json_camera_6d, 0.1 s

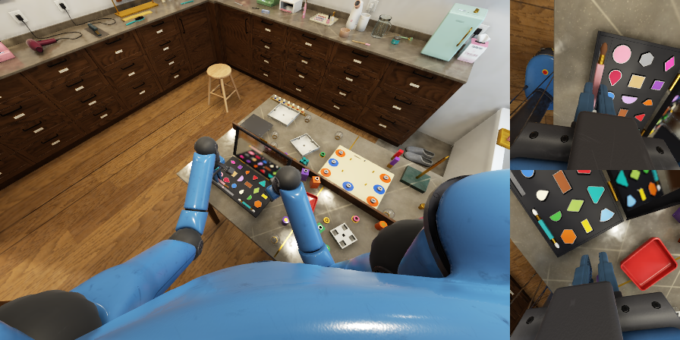R 80 101 761, -8 34 94, 84 -48 25, 14. L -170 36 838, 0 52 86, 63 -67 40, 9. Base. Camera 825, 0 -54 -84
{"right": {"position": [0.080, 0.101, 0.761], "rotation": [-0.532, -0.809, 0.250, 0.843, -0.479, 0.246], "gripper": 0.014}, "left": {"position": [-0.170, 0.036, 0.838], "rotation": [-0.778, -0.540, 0.321, 0.628, -0.666, 0.403], "gripper": 0.009}, "base": [0.000, 0.000, 0.000]}

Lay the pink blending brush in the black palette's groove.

{"right": {"position": [0.080, 0.100, 0.761], "rotation": [-0.533, -0.809, 0.250, 0.843, -0.479, 0.245], "gripper": 0.014}, "left": {"position": [-0.159, 0.049, 0.860], "rotation": [-0.773, -0.534, 0.342, 0.635, -0.656, 0.409], "gripper": 0.007}, "base": [0.000, 0.000, 0.000]}
